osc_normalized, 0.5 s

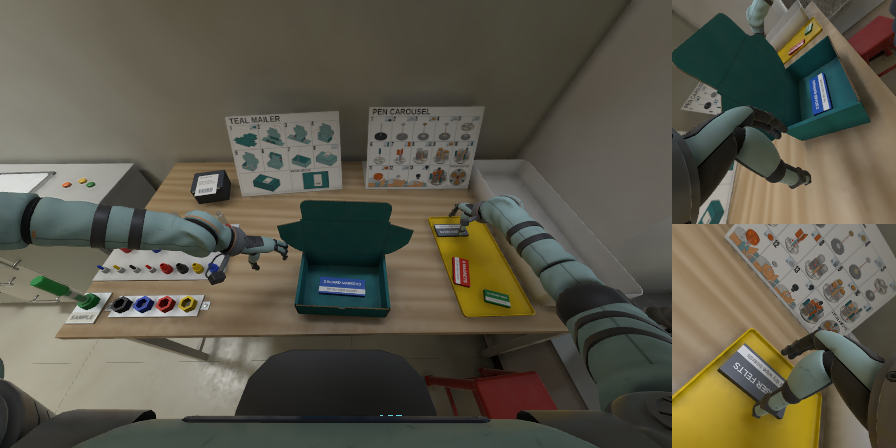R 583 -421 50, 0 1 -100, 100 1 0, 75, tips 13 -6 105, 17 80 107, 3 84 105. L 381 173 140, 3 0 -100, -46 89 -1, 60, tips 13 -3 105, 18 -75 105, 3 -76 106. Base. Head 0 49. Camera 92 0 665, 62 0 -78, 0 -100 0

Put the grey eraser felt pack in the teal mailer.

[-0.004, 0.014, -0.081, -0.005, 0.004, 0.006, -0.68, 0.000, 0.030, 0.000, -0.001, -0.010, 0.002, 0.000, -0.035, 0.002, 0.000, -0.001, 0.001, 0.000, 0.000, 0.000, -0.49, 0.000, 0.000, 0.000, 0.000, 0.000, 0.000, 0.000, 0.000, 0.000, 0.000, 0.000, 0.000, 0.000, 0.000]
